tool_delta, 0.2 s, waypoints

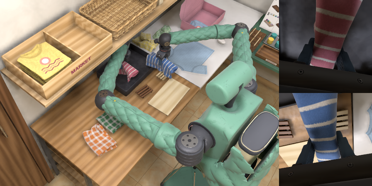R 216 1513 1437, 0 100 0, 61 0 79, 43. L -62 1568 1442, 0 100 0, 61 0 79, 43. Base. Camera 2474, 3 80 61, 100 -4 0

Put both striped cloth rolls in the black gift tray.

R500498499500500500496 L500499499500500500496 B500500500
